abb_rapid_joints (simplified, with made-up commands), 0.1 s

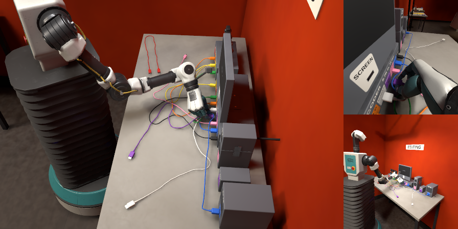R joints 26 9 66 -40 -89 136, 512 -460 39, 44 -35 -83, -62 -79 0, 6, tips 14 31 124, 15 60 126, 7 45 63, -10 43 56, -22 42 51. Torso joints 366. Base. Camera -82 -1243 1089, 31 60 -73, 89 -46 0
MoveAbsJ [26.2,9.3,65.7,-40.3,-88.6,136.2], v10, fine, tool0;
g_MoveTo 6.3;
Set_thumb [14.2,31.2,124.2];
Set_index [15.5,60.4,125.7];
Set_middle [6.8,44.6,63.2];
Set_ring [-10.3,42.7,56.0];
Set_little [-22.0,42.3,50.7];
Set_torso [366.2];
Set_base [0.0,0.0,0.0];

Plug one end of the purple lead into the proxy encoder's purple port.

MoveAbsJ [26.6,9.3,65.1,-40.4,-88.3,136.3], v30, fine, tool0;
g_MoveTo 0.0;
Set_thumb [16.1,40.2,122.0];
Set_index [17.0,50.3,122.6];
Set_middle [6.8,44.6,63.1];
Set_ring [-10.4,42.8,55.9];
Set_little [-21.6,42.3,50.5];
Set_base [0.0,-0.1,0.0];
